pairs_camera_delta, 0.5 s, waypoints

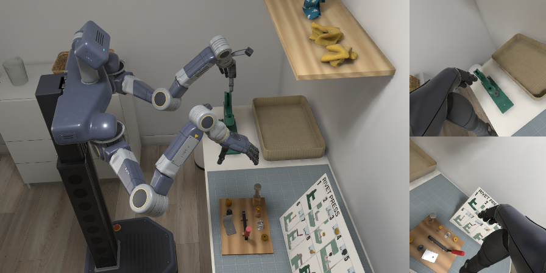R 110 78 1356, 3 75 66, 99 -12 9, 96, tips 15 -12 123, 21 106 124, 4 106 125, -13 107 122, -28 104 102. L 114 -226 1648, 14 80 58, -12 60 -79, 96, tips 15 12 123, 21 -106 124, 4 -106 125, -13 -107 122, -28 -104 102. Base. Camera 1359, -3 -76 -65

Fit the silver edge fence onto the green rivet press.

R: position x=+0 y=+0 z=+0 rotation rx=+0.1 ry=+0.0 rz=+0.0 | L: position x=+0 y=+0 z=+0 | base forward=+44 left=+136 turn_left=-3.1
